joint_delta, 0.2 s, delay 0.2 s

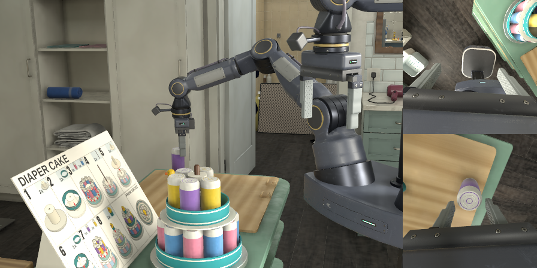R joints 92 44 53 66 -49 71 -16, 276 -702 96, 0 0 -100, -43 -90 0, 59. L joints -23 13 -1 85 -18 90 23, 416 161 375, 0 0 -100, 0 -100 0, 110. Torso joints 577. Base. Camera 1102 884 576, -48 -85 -23, -87 50 -2

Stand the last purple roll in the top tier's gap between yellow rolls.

R499501500497500503499473 B500500500
